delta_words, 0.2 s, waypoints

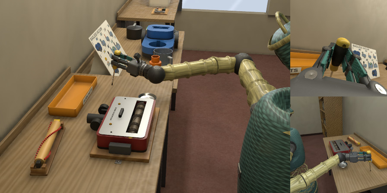R -130 635 1701, -84 -13 52, 53 0 85, 32. Camera 744, 1 44 90, 100 -2 0

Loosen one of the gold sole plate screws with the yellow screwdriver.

R left 1 down 6 away 1 tipnear 1 tipright 2 close 6
